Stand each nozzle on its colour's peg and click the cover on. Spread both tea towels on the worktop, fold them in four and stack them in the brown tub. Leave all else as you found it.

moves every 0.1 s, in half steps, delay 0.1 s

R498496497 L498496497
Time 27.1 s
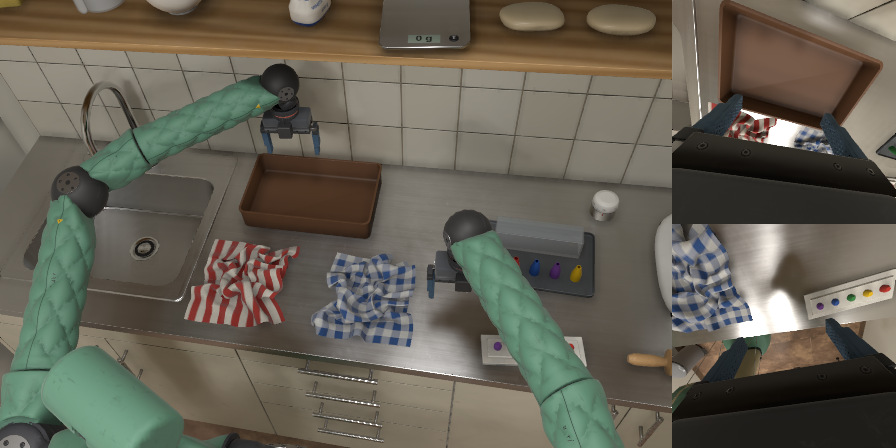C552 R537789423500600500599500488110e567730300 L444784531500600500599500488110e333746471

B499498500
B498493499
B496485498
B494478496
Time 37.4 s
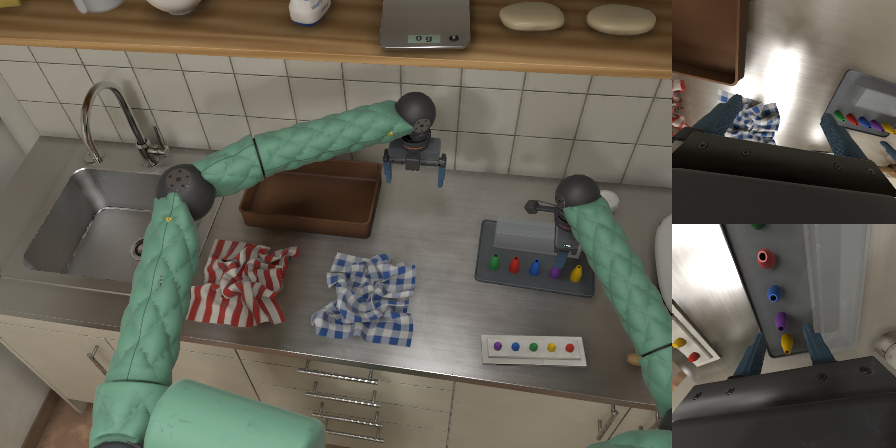C552 R600822464500600500522500598051e629790343 L518784500500600500598500481110e399730452

R501576491
R501564496
R497536499
hold
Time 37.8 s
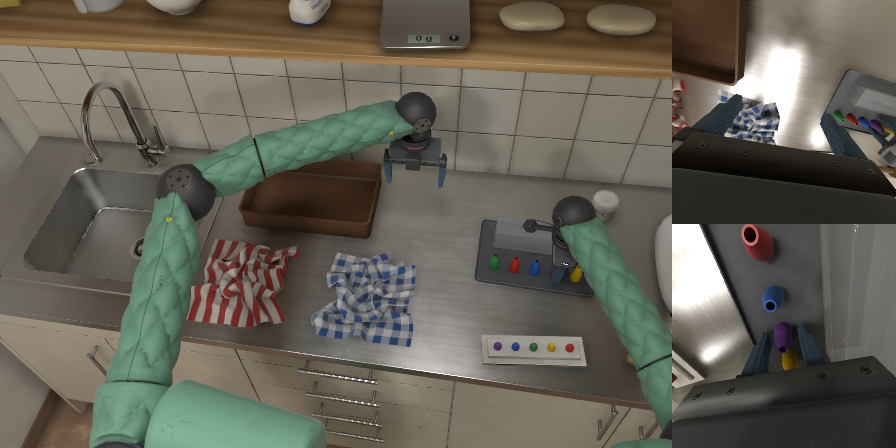C552 R600834463500600500522500598037e629794340 L518784500500600500598500481110e399730452

R497498499
R497496499502500499482
hold
R497496499500500500500
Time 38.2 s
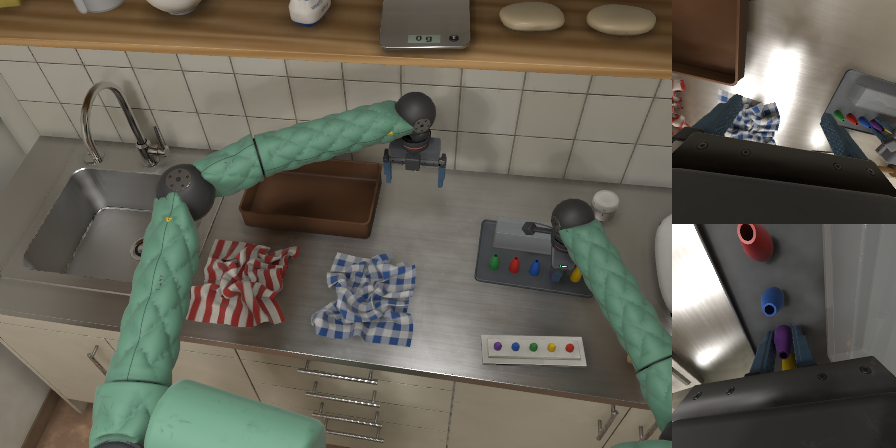C552 R600834463500600500522500598023e629794340 L518784500500600500598500481110e399730452

hold
hold
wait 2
R497494497
R496492495
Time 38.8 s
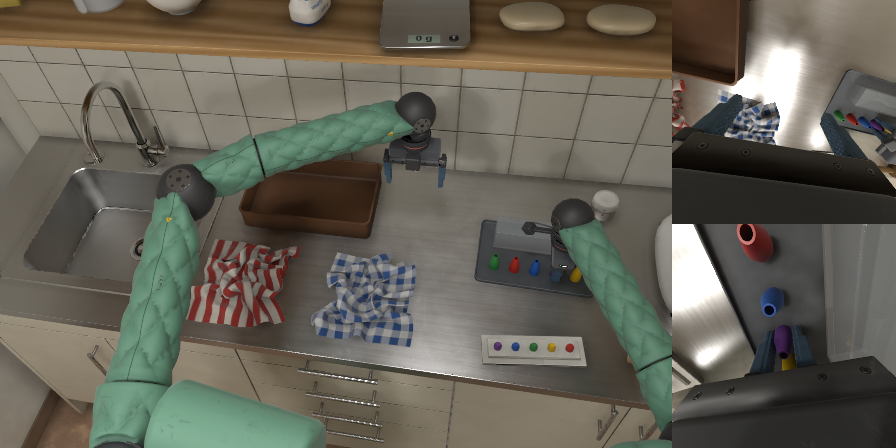C552 R600834463500600500522500598023e629794340 L518784500500600500598500481110e399730452

hold
hold
hold
R497466499
R497436499
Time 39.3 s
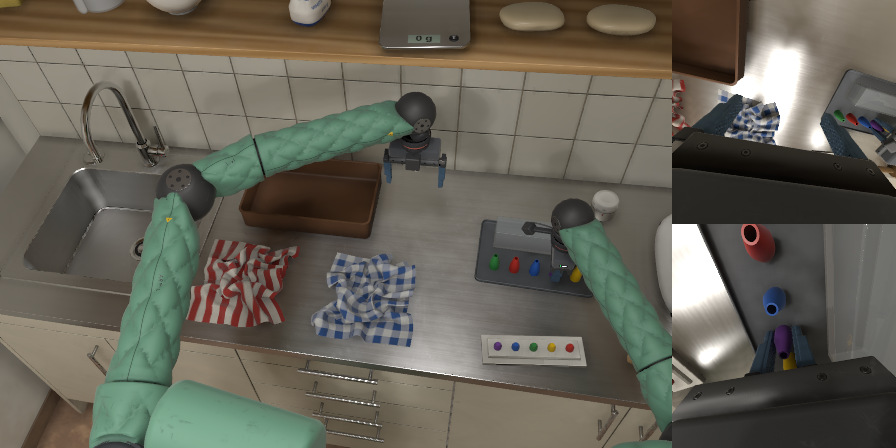C552 R600831463500600500522500598023e629793340 L518784500500600500598500481110e399730452

R494414494
R487414486
R469436464500498500500
R451460445500494500500
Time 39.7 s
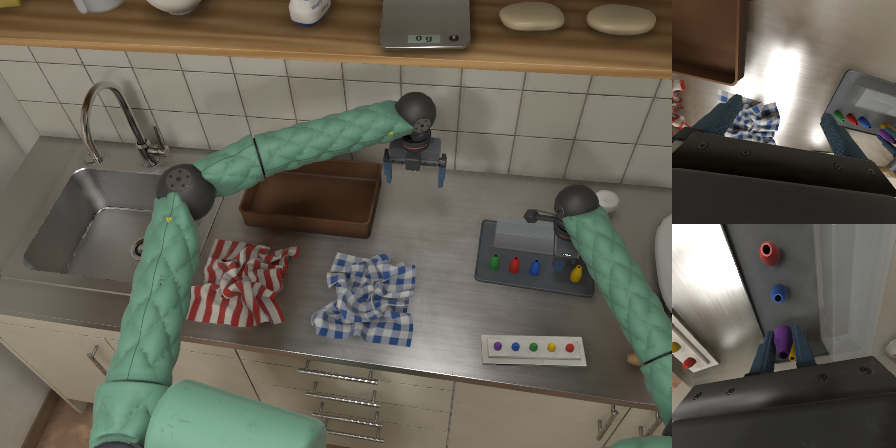C552 R598817461500600500522500598023e630789340 L518784500500600500598500481110e399730452

R439484428500492500500
R432494422498492501500
R431498416498492501500
R428498415498492501500e511494464
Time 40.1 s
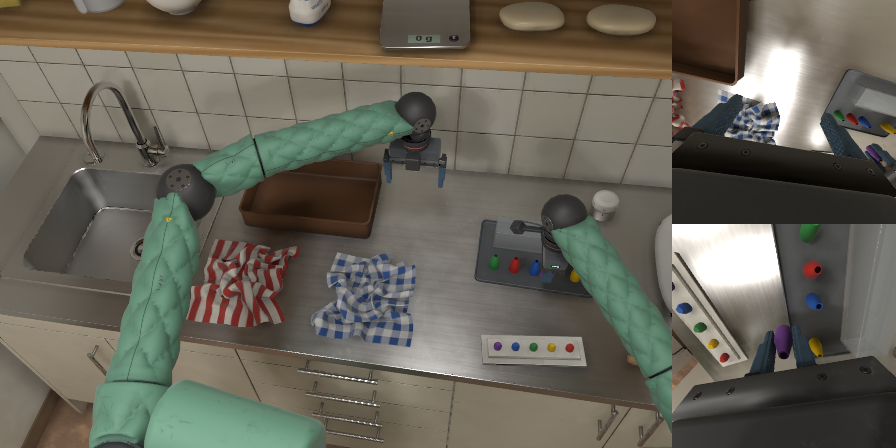C552 R585814444501600500516500599023e633788331 L518784500500600500598500481110e399730452

R429498417499492503500
R427498419499494503500
R427498418500494500500
R429496419500492500500
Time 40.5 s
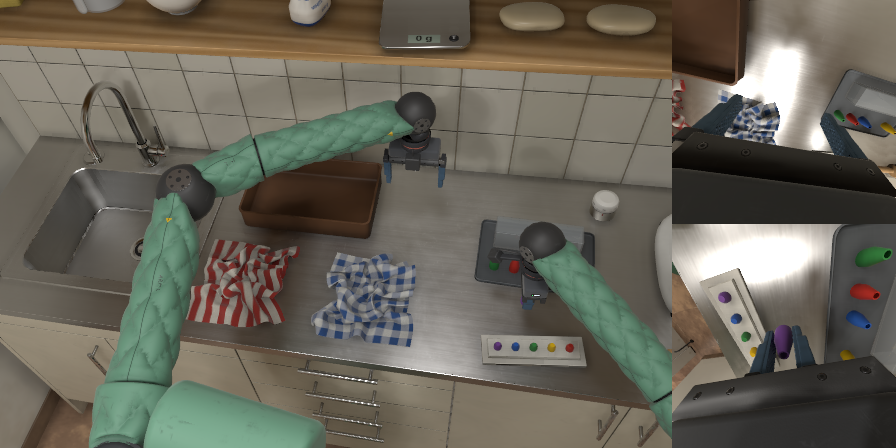C552 R570814428500600501511499599023e636785323 L518784500500600500598500481110e399730452

R436498427498492501500
R444498437498494501500
R461498456
R479498476501498502500
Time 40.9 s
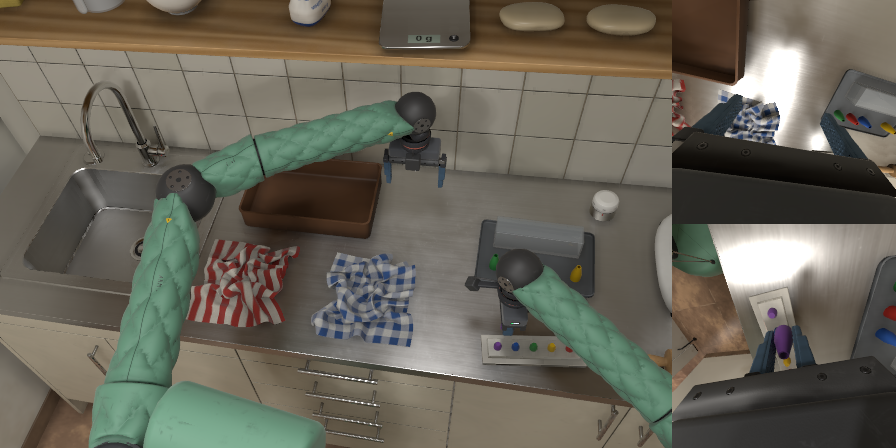C552 R560814415501600500507500600023e637784319 L518784500500600500598500481110e399730452

R490498489
hold
hold
hold
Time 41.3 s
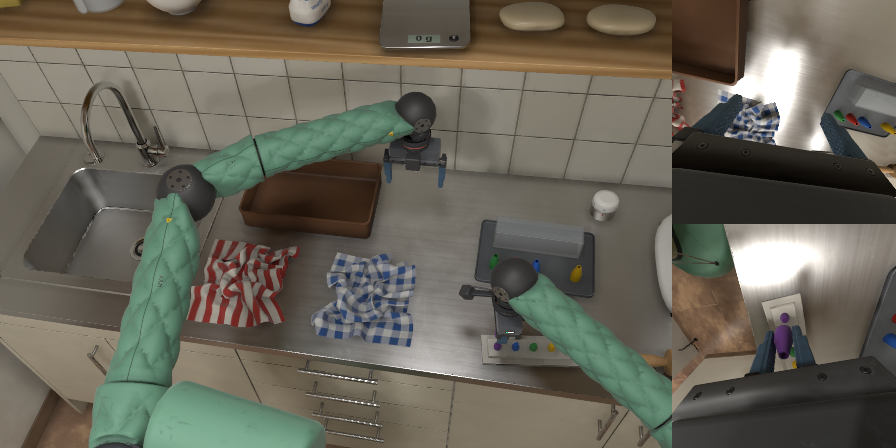C552 R559814414500600500506500600023e637784318 L518784500500600500598500481110e399730452

R497524499
R496552499
R497560499
R497548499
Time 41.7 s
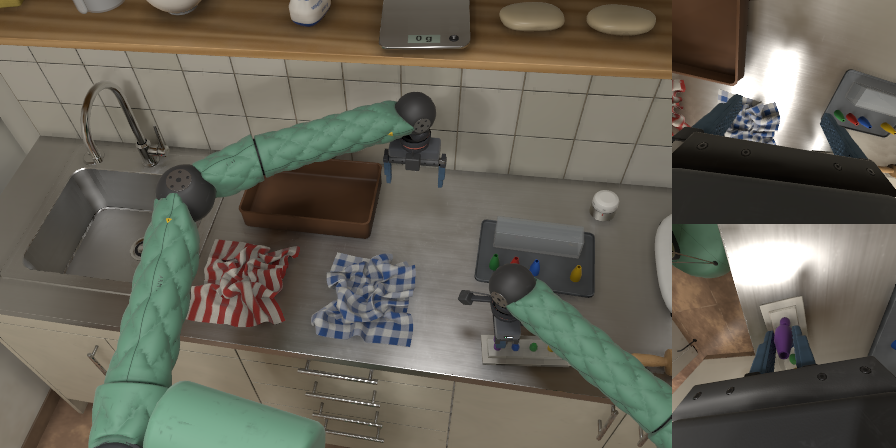C552 R559824414500600500506500600023e637786317 L518784500500600500598500481110e399730452

R497538499
R497530499500500500514
R497516499
hold
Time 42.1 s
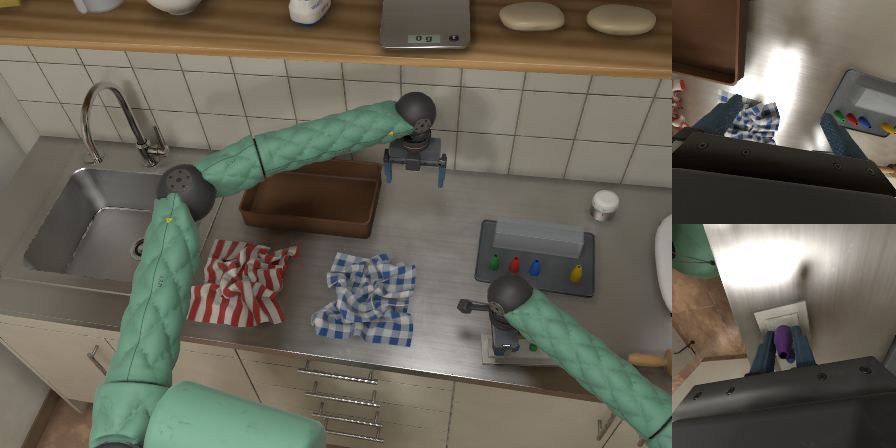C552 R559830414500600500506500600027e636788316 L518784500500600500598500481110e399730452

hold
hold
hold
R497466497499500498503
R497436499499500498507
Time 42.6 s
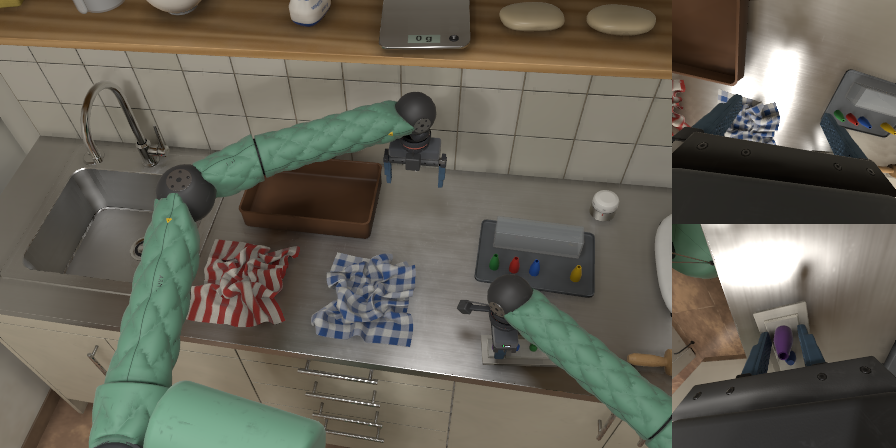C552 R559826414500600500506500600044e636788316 L518784500500600500598500481110e399730452

R504420511
R514426527500502500500
R529452553500506500500
R543480576500508500500e489508548
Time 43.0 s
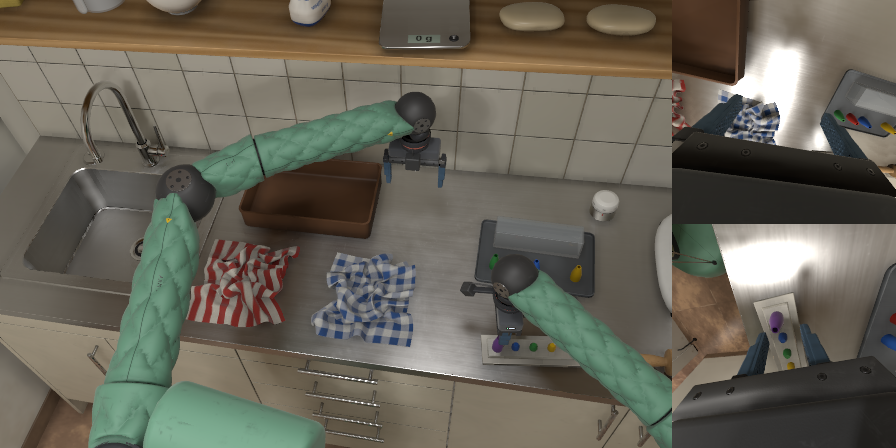C552 R562814420500600500508500600044e636786322 L518784500500600500598500481110e399730452

R551498590500508500500
R554500594502508499503
R554502595502508499500
R554502593501510497504
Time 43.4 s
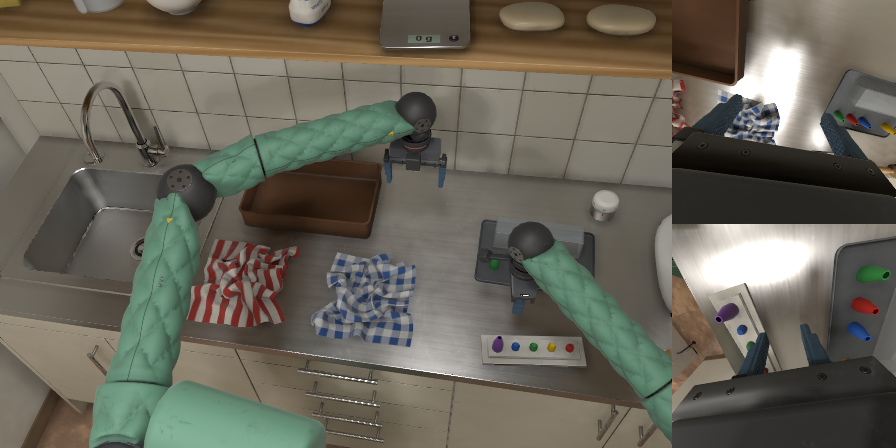C552 R575815442499600500515500599048e633788332 L518784500500600500598500481110e399730452

R554504593501510497500
R552504594501508497500
R549502587501508497500
R541502570501506497500
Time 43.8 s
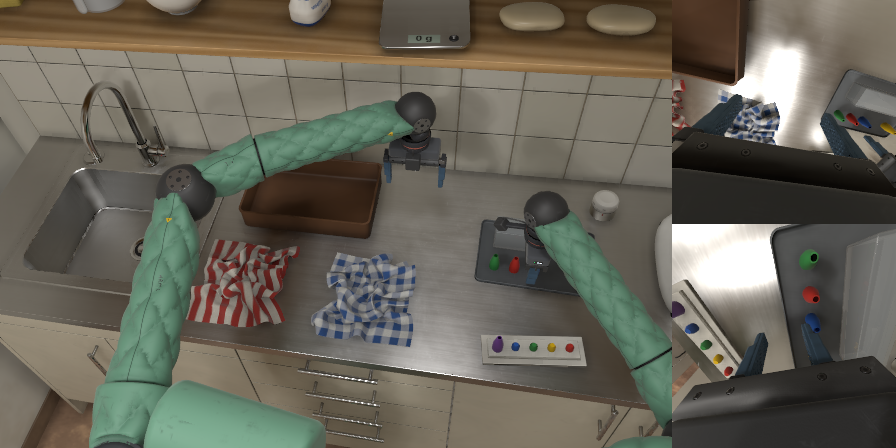C552 R585816460500600499521501598048e628791344 L518784500500600500598500481110e399730452

R529498547502504499500
R513498525
R505496509
hold
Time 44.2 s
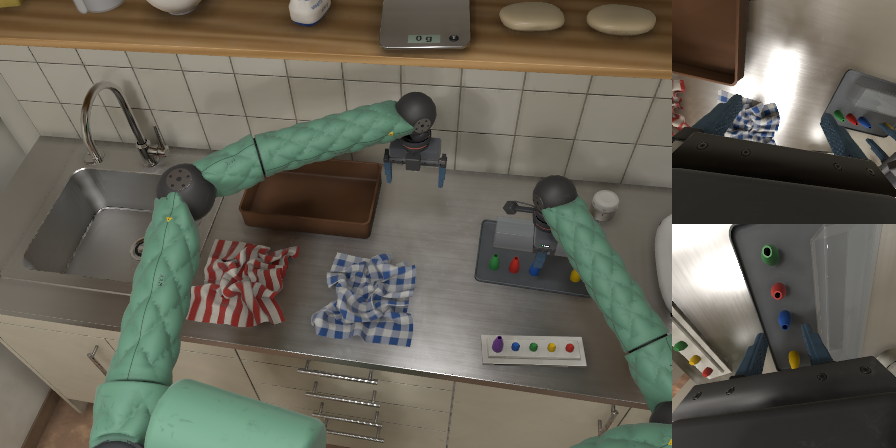C552 R588816466500600500522500598048e626791348 L518784500500600500598500481110e399730452

hold
hold
R497522499
R497546499
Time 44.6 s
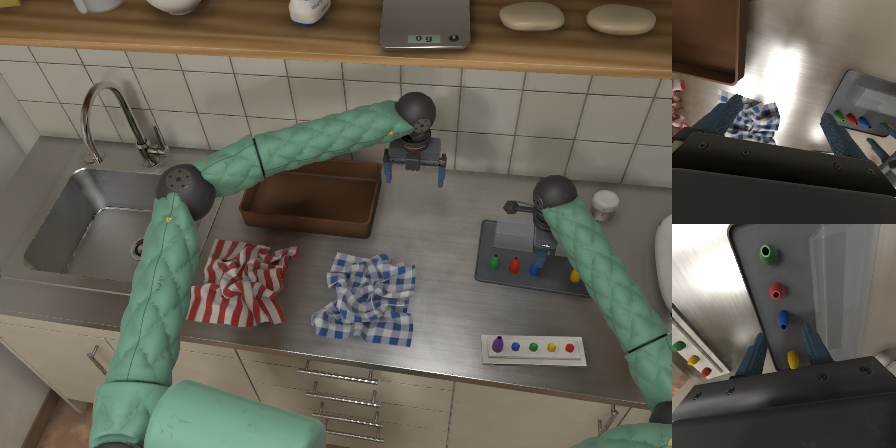C552 R588820466500600500522500598048e626792348 L518784500500600500598500481110e399730452

R497560499
R497556499500502500489
R497550499
R497540499
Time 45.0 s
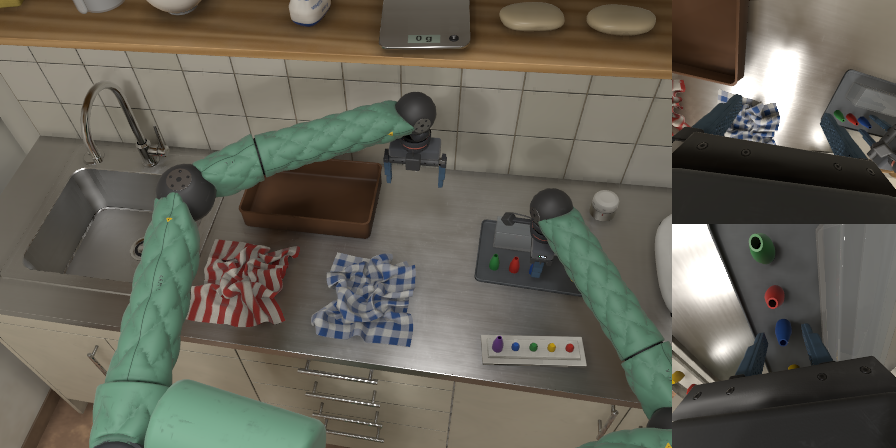C552 R588832466500600500523500597037e626796346 L518784500500600500598500481110e399730452

R497522499
hold
hold
R497496497500500500482
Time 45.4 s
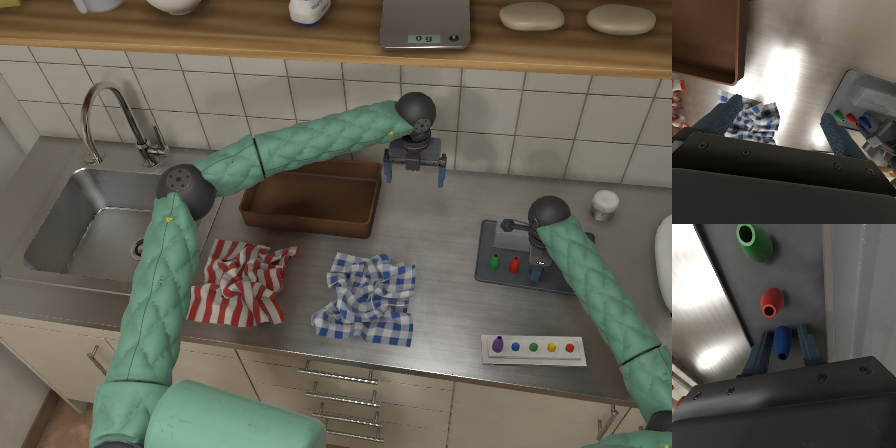C552 R588834466500600500523500597037e626797346 L518784500500600500598500481110e399730452

hold
R497496499
hold
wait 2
R497466499
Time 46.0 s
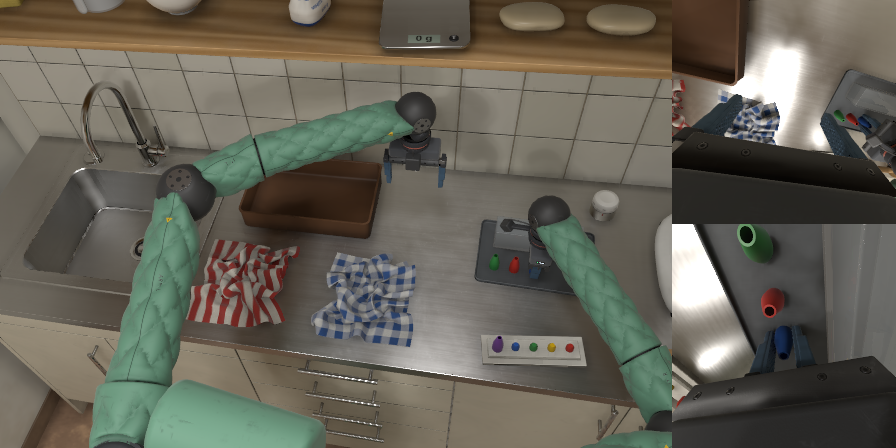C552 R588834466500600500523500597023e626797346 L518784500500600500598500481110e399730452

R497434497e500478517
R495410491
R490410478499498498500
R481434452500496500500
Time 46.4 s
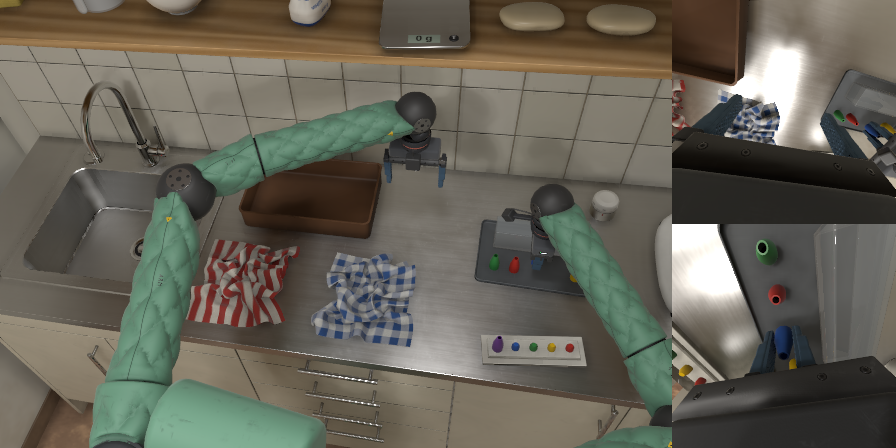C552 R588819464500600500522500598023e627791347 L518784500500600500598500481110e399730452

R470462426500492500500
R463486407500490500500
R460494397500490500500
R457498394498492501500
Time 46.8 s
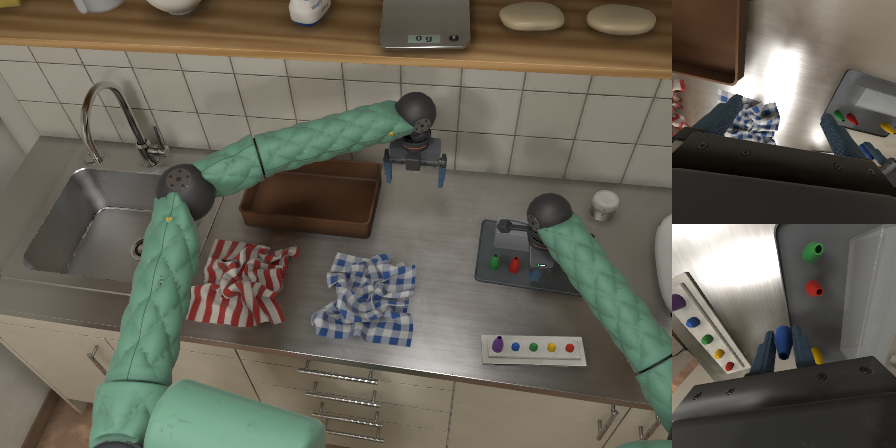C552 R581814447501600501516499599023e632788335 L518784500500600500598500481110e399730452

R456500392498492501500
R455500395498490501500
R457498394501490502500
R460498404499490503500
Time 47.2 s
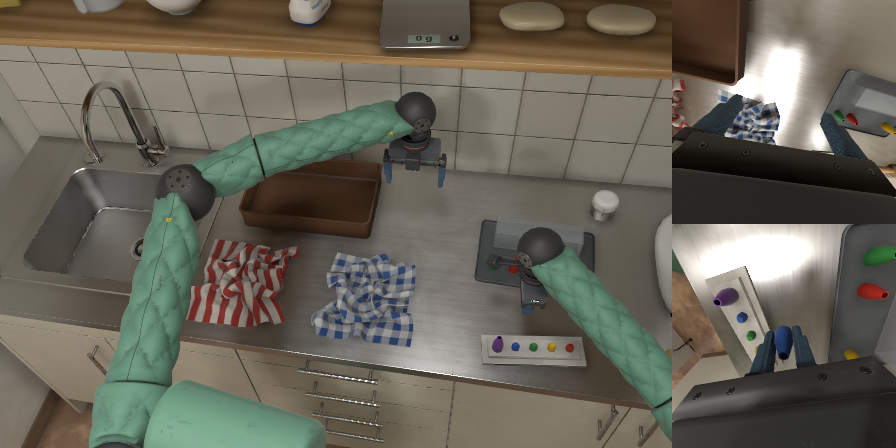C552 R573814426501600501510499600023e637784319 L518784500500600500598500481110e399730452

R467498418498492501500
R476500443
R486498471500498500500
R492498488
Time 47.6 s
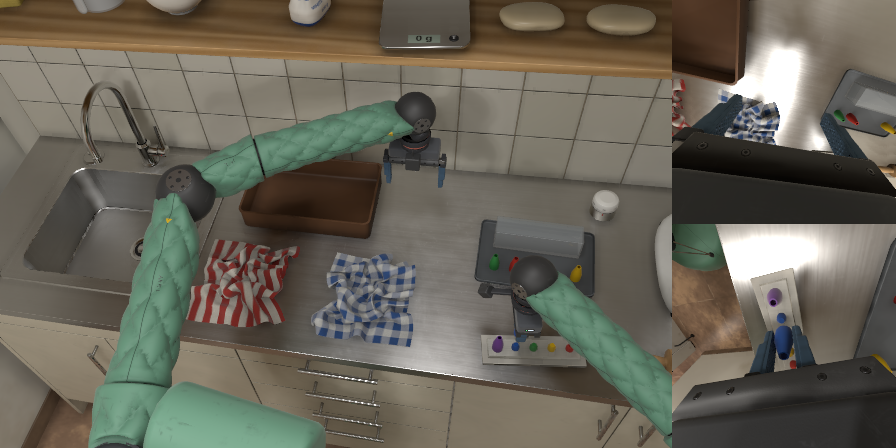C552 R568815413501600501506499600023e639780311 L518784500500600500598500481110e399730452

R496498495
hold
hold
R497524499
